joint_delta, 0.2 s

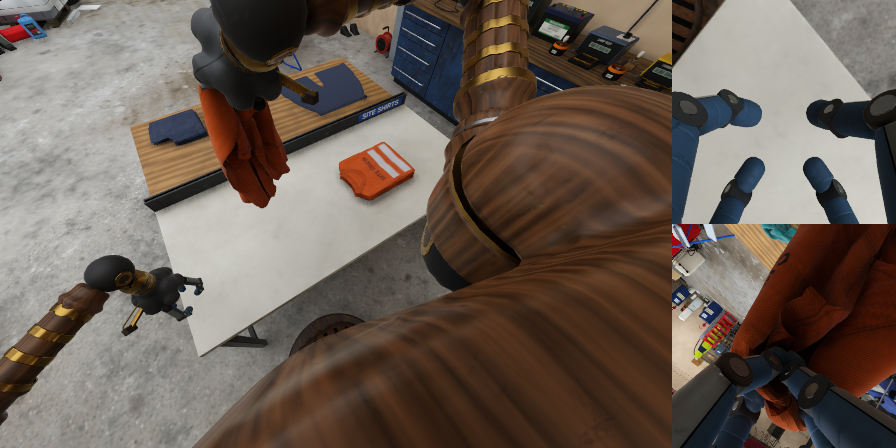R joints 50 106 -62 146 67 -99 5, 578 -129 718, 82 0 -57, 0 100 0, 7, tips 0 -8 181, 4 3 181, -4 18 180, -24 -1 173. L joints 74 66 -112 123 58 -87 -35, 499 300 179, -1 0 -100, 0 100 0, 59, tips 0 40 179, 39 0 179, 0 -39 179, -39 0 179. Torso joints 551. Base. Head -34 60. Camera 91 -36 958, 41 -28 -87, -56 -83 0

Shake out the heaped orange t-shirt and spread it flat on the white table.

R475503507510566482536493t500535474i450498459m505453463r526500483 L499500500498500501499501t500500500i500500500m500500500r500500500 B500500500
